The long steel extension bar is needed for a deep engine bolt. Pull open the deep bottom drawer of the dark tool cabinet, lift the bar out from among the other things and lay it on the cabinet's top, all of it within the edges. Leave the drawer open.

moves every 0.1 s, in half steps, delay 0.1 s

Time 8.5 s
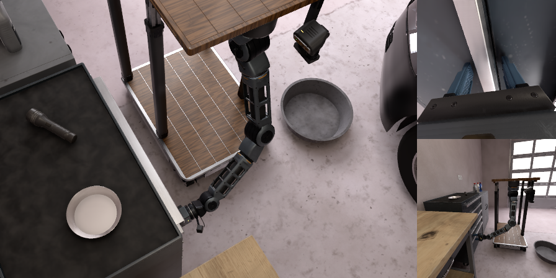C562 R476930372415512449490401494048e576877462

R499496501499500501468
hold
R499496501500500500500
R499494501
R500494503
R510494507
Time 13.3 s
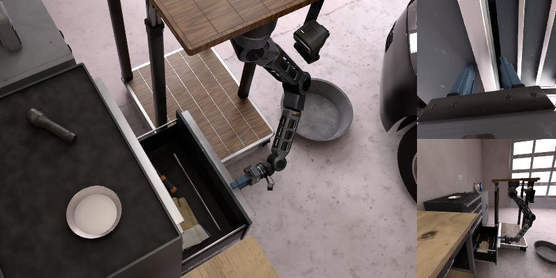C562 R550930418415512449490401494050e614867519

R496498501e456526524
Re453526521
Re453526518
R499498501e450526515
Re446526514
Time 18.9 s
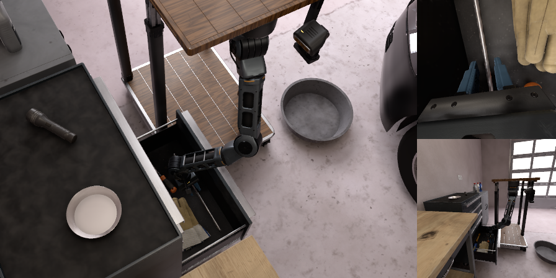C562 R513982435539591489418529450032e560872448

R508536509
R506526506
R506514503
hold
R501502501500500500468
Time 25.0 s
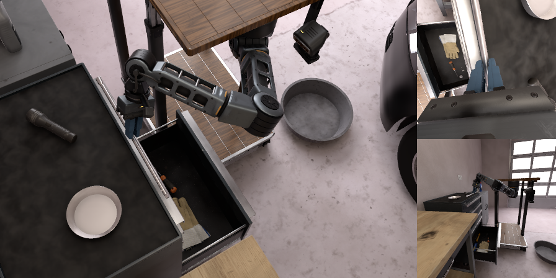C562 R456779399489591460419468450012e544752409

R434522470509500486500
R459534481506500492500
R484538493501500496500
R497534500
R500526503
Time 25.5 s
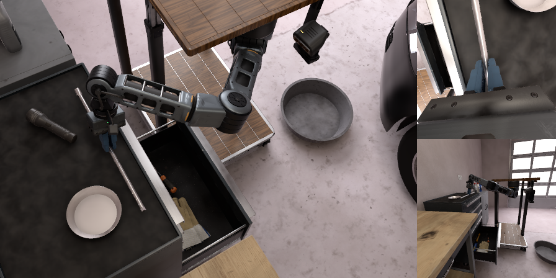C562 R444787394499594466417480449012e532755409

R500512503
R501498504
hold
hold
hold
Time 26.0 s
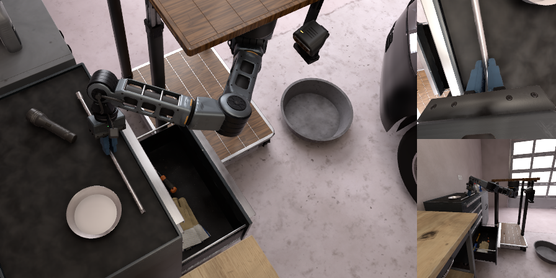C562 R444790394498594466417480449012e532756409

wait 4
R501500504
R503508503500500500516
hold
R501504501
hold
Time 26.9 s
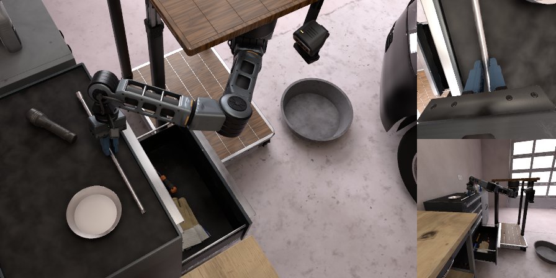C562 R444791394498594466417480449020e533757409

hold
hold
R504498504
R507480507
R511458509500500500503
R518438513497500503500
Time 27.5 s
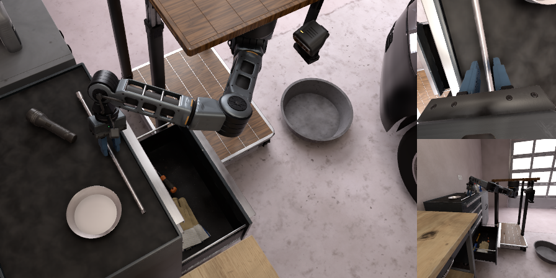C562 R445789394498594466417480449028e534755409

R530436521496500504511
R546448536491500511500e555480499
R562462543489500517508e579496492
R565472543490500518500e585498495
R558480541491500517503e575500499
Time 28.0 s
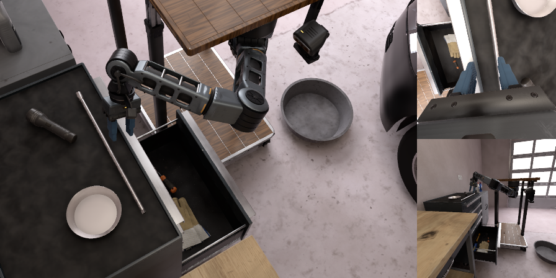C562 R455776401490591460419469450047e546750409

R544486533493500513500
R531490523494500508500
R515494513
R506496506
R500496503500500500500
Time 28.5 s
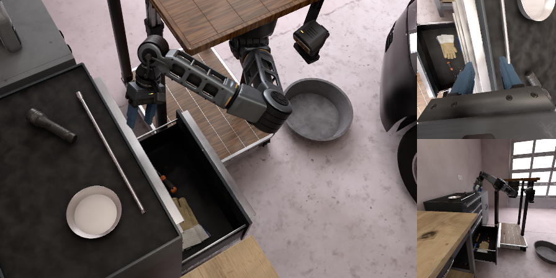C562 R466773408480587455423458452050e559750409

hold
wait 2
R499498501
R496498501
hold
hold
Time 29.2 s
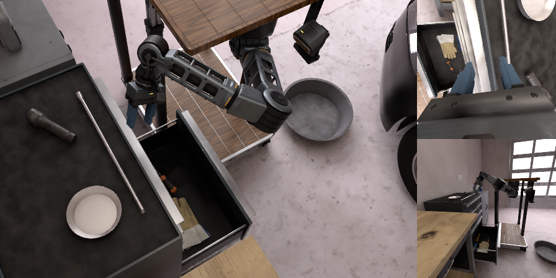C562 R466773407480587455423458452050e559750409

hold
hold
hold
hold
hold
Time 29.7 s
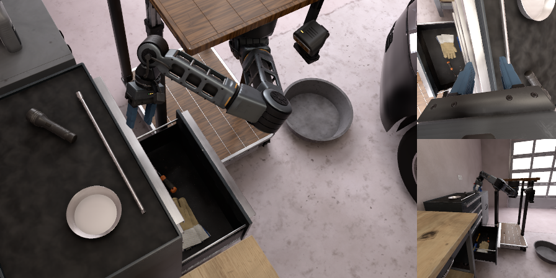C562 R466773407480587455423457452050e559750409

hold
hold
hold
hold
hold
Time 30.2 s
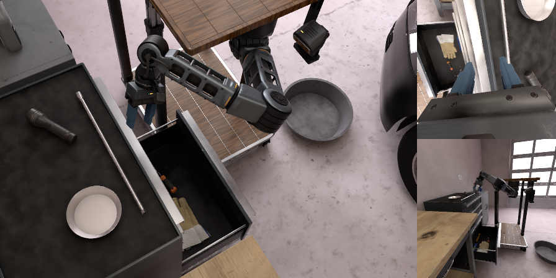C562 R466773407480587455423457452050e559750409

done
